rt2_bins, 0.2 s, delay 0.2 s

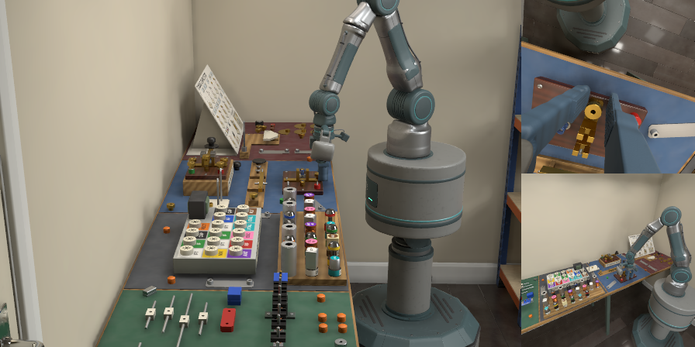R 367 167 799, 0 0 -100, 14 99 0, 29. Base. Camera 842 2542 1626, -11 -94 -32, -99 12 -1

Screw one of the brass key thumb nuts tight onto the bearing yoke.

0 127 122 127 128 128 128 181 128 128 128
